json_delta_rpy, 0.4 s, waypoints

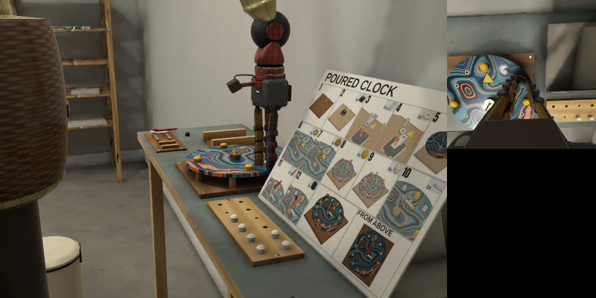R 620 -104 65, 0 0 -100, -1 -100 0, 23. Base. Camera 200 -1029 369, 31 91 -27, 95 -32 -1

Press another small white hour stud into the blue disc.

{"arm": {"position": {"x": -13.6, "y": -15.9, "z": 24.5}, "rotation": {"roll": -0.3, "pitch": 0.1, "yaw": -0.1}, "grip": 0.19}, "base": {"forward": -0.1, "left": 0.2, "turn_left": 0.1}}
